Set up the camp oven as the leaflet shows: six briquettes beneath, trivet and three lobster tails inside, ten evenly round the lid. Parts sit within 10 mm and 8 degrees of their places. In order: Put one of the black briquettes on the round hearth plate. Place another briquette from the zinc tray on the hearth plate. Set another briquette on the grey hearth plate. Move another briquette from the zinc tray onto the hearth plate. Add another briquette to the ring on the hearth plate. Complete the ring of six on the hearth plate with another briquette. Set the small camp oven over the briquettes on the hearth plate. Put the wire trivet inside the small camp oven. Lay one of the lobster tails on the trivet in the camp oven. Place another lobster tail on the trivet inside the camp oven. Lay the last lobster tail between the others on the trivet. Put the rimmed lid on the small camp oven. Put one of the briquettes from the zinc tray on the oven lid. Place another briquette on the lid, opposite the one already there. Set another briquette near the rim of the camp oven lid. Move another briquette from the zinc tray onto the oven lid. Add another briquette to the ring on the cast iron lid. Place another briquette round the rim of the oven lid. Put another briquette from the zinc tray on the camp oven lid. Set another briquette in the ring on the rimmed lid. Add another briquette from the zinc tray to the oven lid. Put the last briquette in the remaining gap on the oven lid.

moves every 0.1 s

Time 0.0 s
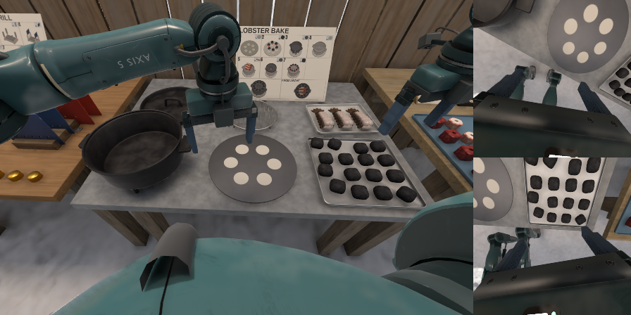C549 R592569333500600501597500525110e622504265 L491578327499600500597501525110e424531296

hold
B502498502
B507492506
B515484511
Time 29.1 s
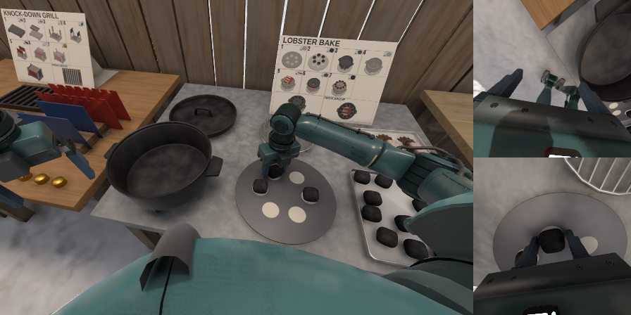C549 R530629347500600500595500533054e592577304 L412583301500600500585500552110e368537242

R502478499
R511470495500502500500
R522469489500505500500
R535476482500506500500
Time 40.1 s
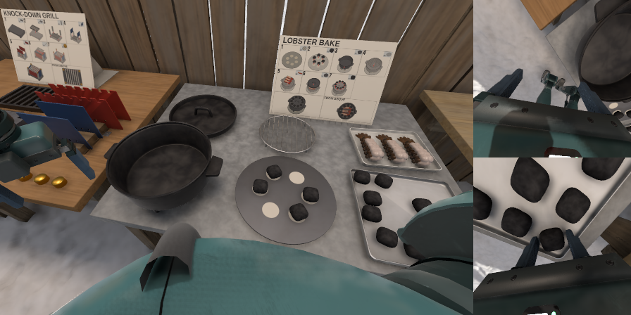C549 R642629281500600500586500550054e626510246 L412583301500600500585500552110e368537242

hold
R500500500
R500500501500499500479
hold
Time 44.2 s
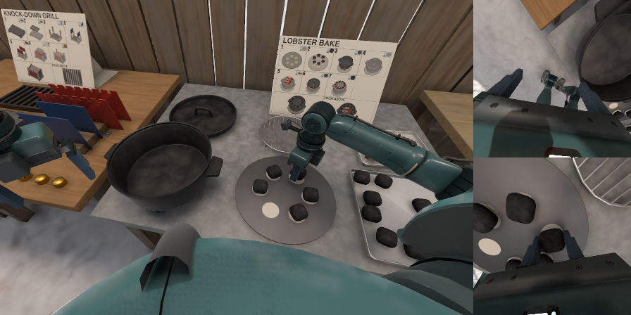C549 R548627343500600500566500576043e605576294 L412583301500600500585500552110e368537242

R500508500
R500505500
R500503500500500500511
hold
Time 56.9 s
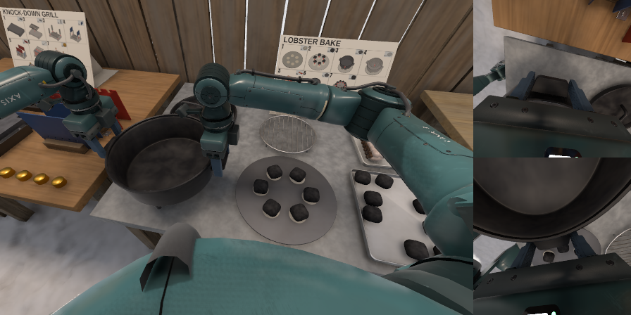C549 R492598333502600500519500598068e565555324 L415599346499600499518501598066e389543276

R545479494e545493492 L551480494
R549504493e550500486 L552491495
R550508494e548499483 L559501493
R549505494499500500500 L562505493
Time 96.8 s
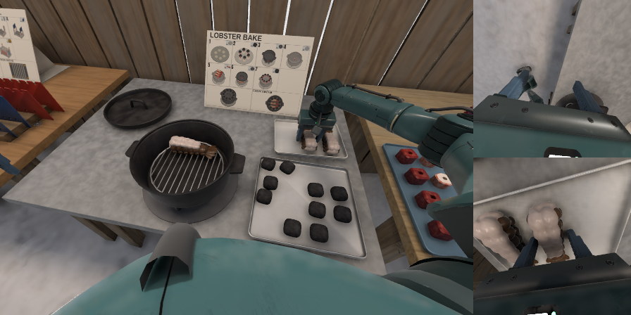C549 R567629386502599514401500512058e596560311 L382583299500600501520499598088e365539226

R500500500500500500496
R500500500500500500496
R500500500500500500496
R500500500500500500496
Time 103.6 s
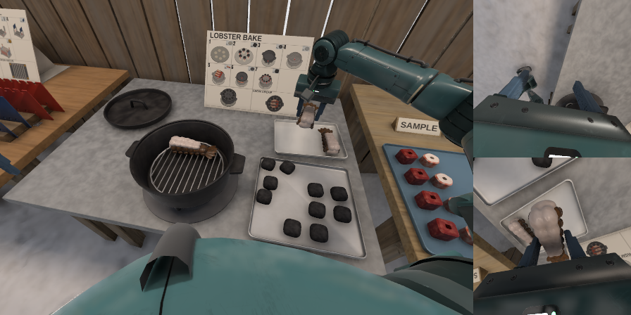C549 R556596379506599513409500541048e598548313 L382583299500600501520499598088e365539226

R457473476500519500500
R454481475500520500500
R452486474500520500500
R451490474500519500500e473498514
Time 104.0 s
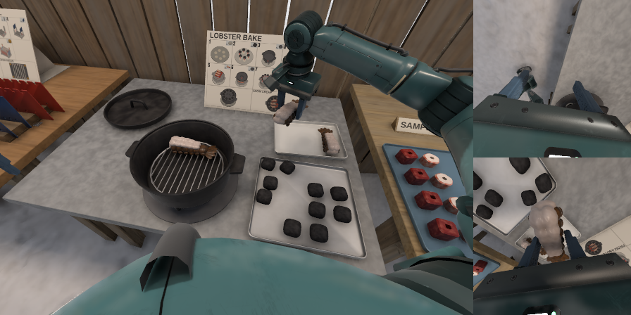C549 R536587369509599511424500565048e589547318 L382583299500600501520500598088e365539226

R452494473500519500500e472491514
R450497472499519500500e471487513
R451498473500519501500e467485513
R451499473500519501500e466485511
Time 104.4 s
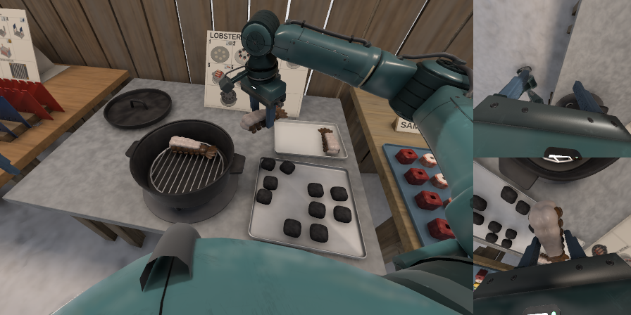C549 R515585357512599508444500583048e577543323 L382583299500600501520500598088e365539226

R451500472500519500500e461487510
R450500472500520500500e460486508
R450500473500520501500e458490506
R450499473500519501500e456496503
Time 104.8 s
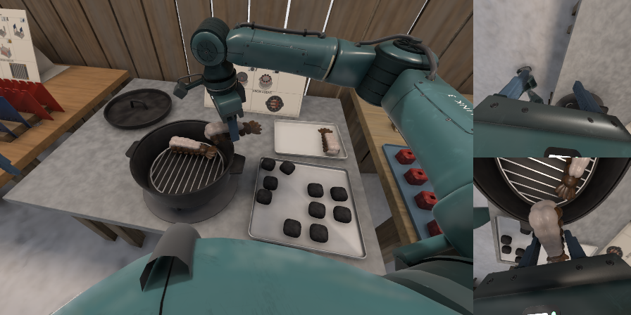C549 R497585347514599505467500594048e560537327 L382583299500600501520500598088e365539226

R451500473500519500500e454501501
R450500472500519500500e453502497
R450501472500519501500e453502494
R451506473500519501500e454502491
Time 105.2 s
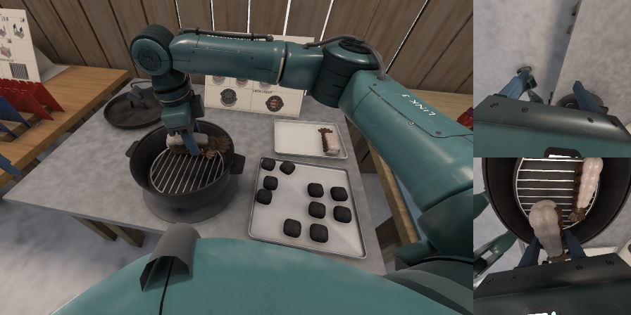C549 R473585334514599500498500600048e539538326 L382583299500600501520500598088e365539226

R455513475500518500500
R471527484500513500500
R488538493501508501500
R498536499500504501500
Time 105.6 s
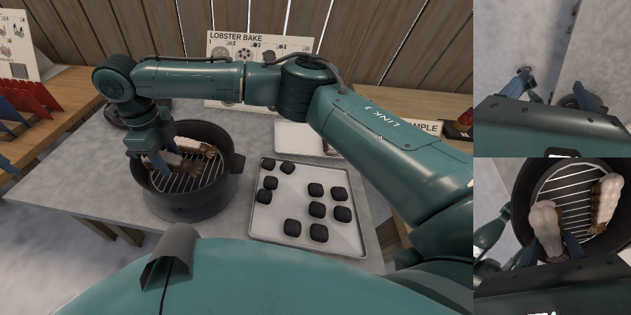C549 R460594327514599497517500599047e527543322 L382583299500600501520499598088e366539226

R500526500
R500514500
hold
hold
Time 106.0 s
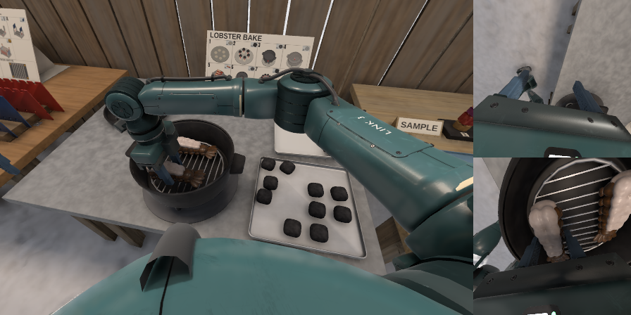C549 R459603327514599497519500598047e527547322 L382583299500600501520499598088e365539226

hold
hold
R500507501
R499515501
R499518500500499500500
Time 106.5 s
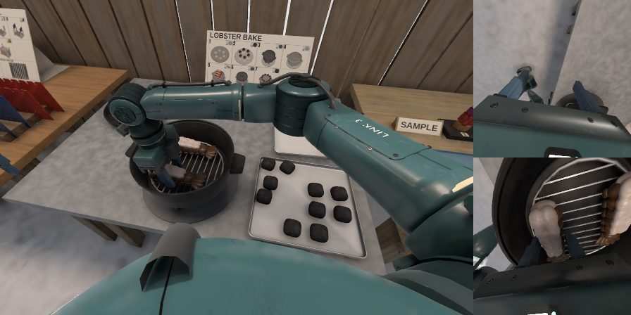C549 R459607327514599497519500598047e526549321 L382583299500600501520499598088e365539226

R500515500
R500512500
R500508500
R500505500
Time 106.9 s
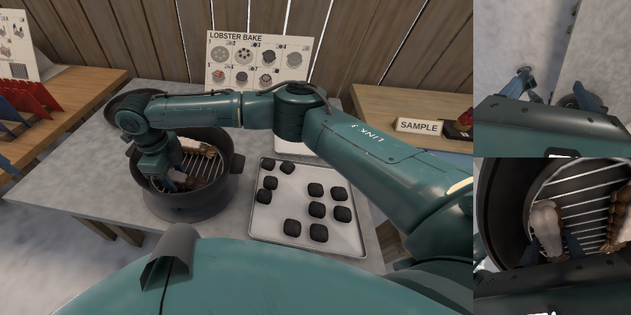C549 R459612327514599497518500598047e526552321 L382583299500600501520499598088e365539226

R500503500500500500512
hold
hold
hold
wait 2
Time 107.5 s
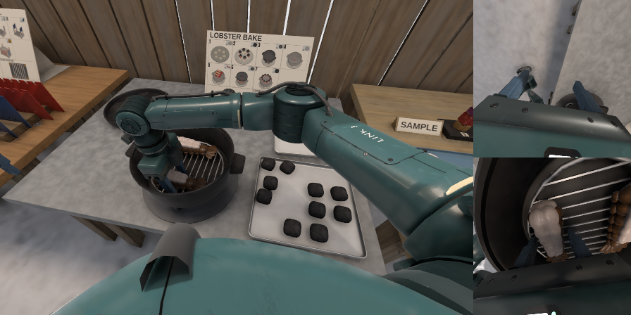C549 R459612327514599497518500598059e526552321 L382583299500600501520499598088e365539226

R500489500
R501477500e501486503
R505465503500496501500e507478506
R511458506500492501500
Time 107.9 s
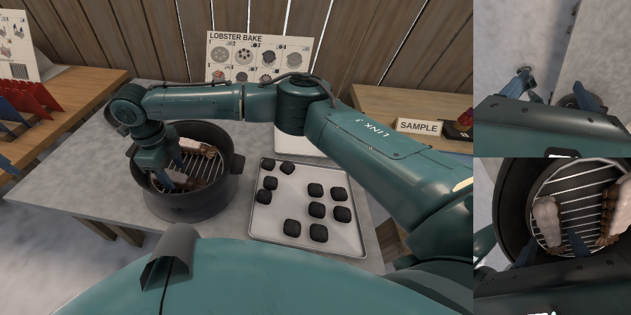C549 R460604327513599498516500599059e528547322 L382583299500600501520499598088e365539226

R526462512500488501500
R539473517500485501500
R548484521500483501500
R550492522500483500500
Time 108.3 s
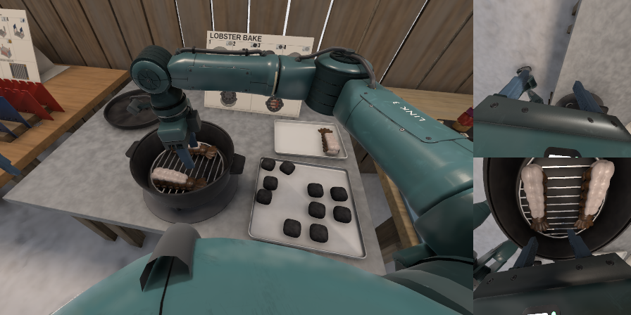C549 R475592334511599501495500600059e543541326 L382583299500600501520499598088e365539226

R552498523500483500500
R552500523500482500500e550495500
R552500523501482500500
R552499522501483500500
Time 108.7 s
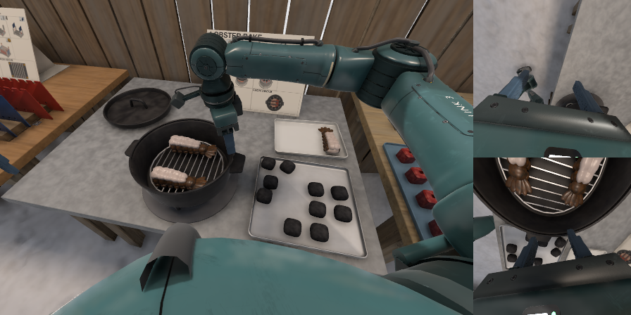C549 R494590342510599504472499596059e565539326 L382582299500600501520500598088e365539226

R551499522500483500500
R552501523500483500500
R552501523501482500500
R552500523501483499500e540495483
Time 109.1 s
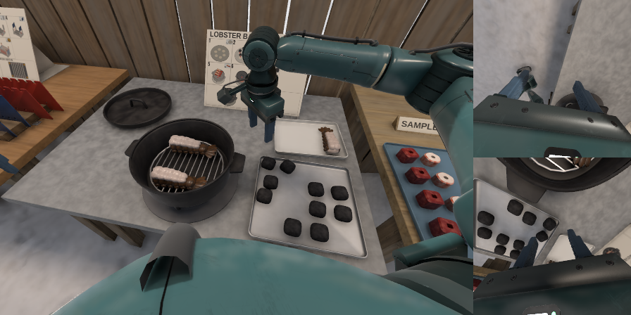C549 R519590353508599508447497585059e584539321 L382582299500600501520499598088e365539226

R551500523501483499500
R551500523501482499500
R552501522501482499500
R552500523501483499500
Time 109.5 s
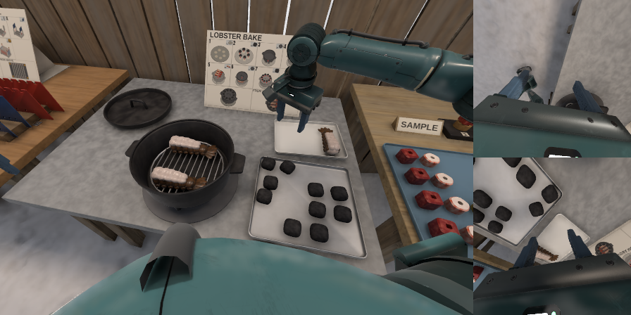C549 R541590363507599512427497568059e599539313 L382583299500600501520499598088e365539226

R551501523501483499500
R551503523502482499500
R551507523502482499500e518499484
R551511523502482498500
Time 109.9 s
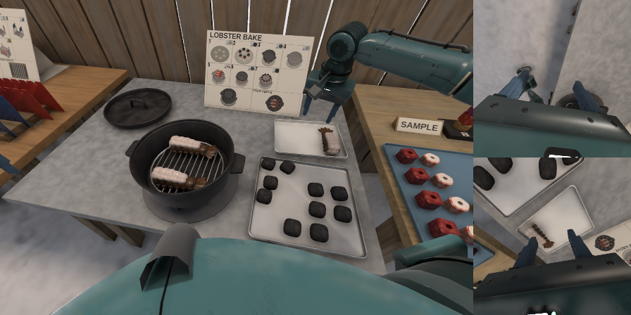C549 R563592372505599515412497548059e608539305 L382583299500600501520499598088e365539226

R548517522502483498500
R545524519502483498500
R536531516502484498500
R527536512502485498500
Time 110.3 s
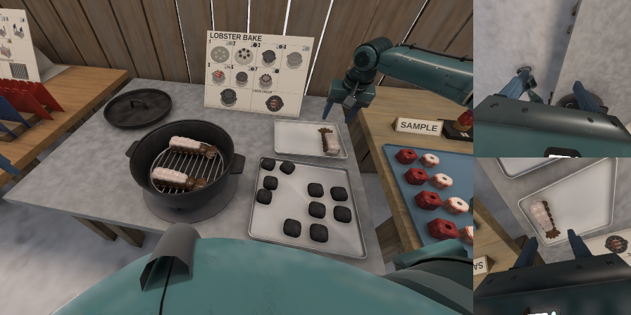C549 R582602381503598519403498525059e611542302 L382583299500600501520499598088e365539226

R514532507501488498500
R506524503501491499500
R501513501
hold
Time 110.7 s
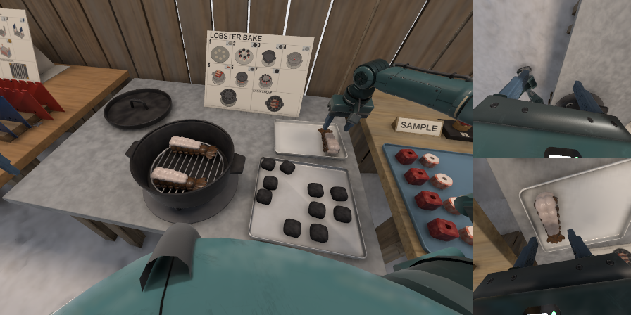C549 R586613383502598520401500512059e610546302 L382583299500600501520499598088e365539226

hold
hold
hold
R499510500
R499521500
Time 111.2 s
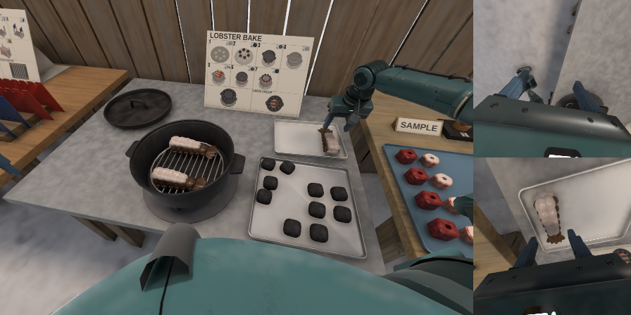C549 R586614383502598521401500512059e610546302 L382583299500600501520499598088e365539226

R499530500
R500532500e494507505
R500527499
R500520500
